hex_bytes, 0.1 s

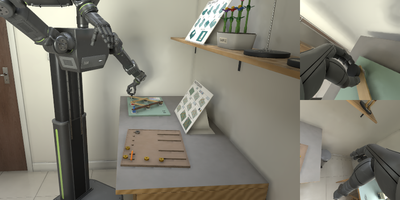R -179 75 925, 0 100 0, 87 0 -50, 81, tips 13 -10 103, 18 89 104, 3 90 105, -11 90 102, -24 88 86. L -149 596 2060, 0 100 0, 95 0 -32, 29, tips 13 -17 105, 20 -59 105, 6 -58 105, -8 -34 56, -18 -33 50. Base. Camera 657, 1 30 95, 100 -3 0

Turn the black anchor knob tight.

8008008008008008000008008008008008008008008008008008008008008008008047FA7F6800800800A9B80080080080080E8008007DD802800800800800800800800800800
